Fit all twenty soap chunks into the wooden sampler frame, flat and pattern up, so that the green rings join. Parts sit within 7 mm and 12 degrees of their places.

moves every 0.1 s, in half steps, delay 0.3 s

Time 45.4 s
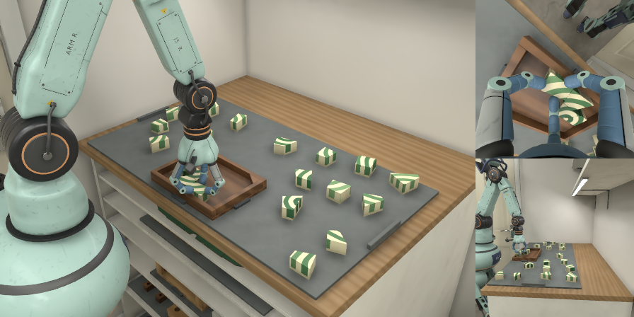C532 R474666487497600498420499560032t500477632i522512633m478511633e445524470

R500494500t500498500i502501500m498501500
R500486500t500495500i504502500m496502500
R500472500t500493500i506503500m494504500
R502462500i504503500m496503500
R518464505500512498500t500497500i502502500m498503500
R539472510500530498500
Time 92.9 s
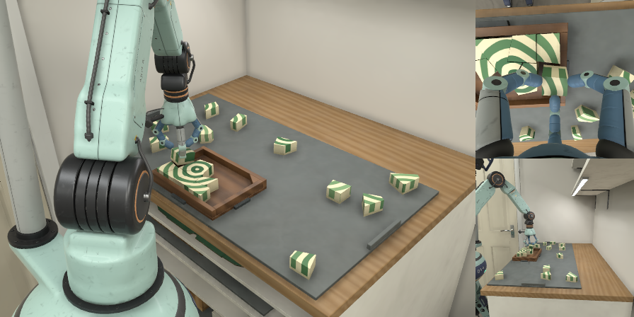C532 R461660521499600501481499598038t500470634i525516634m482511631e458534461

R508502502
R506502500
R504500500
hold
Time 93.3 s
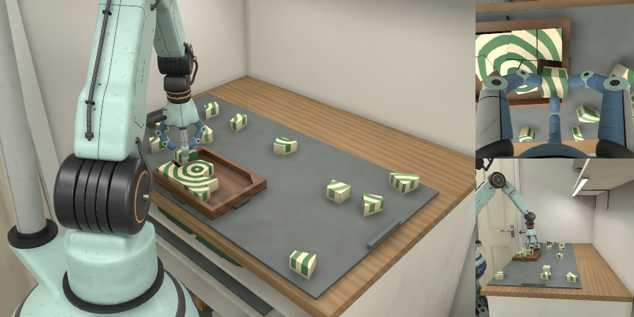C532 R462660522499600501481499598038t500471634i525516634m482511631e459535462

R500500500
hold
hold
R502500500500500498500
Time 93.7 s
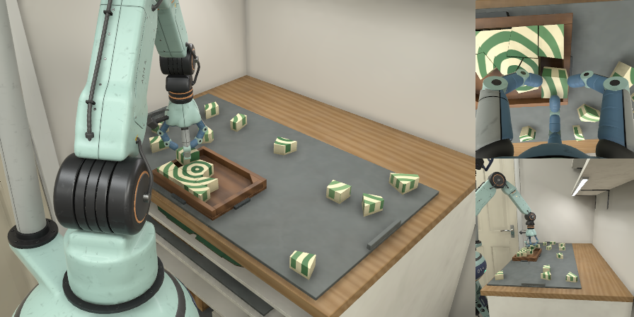C532 R463661522499600501481499598038t500471634i525516634m482511631e459535462

R504502498498502498500
R504502496
R504502496
R502504498
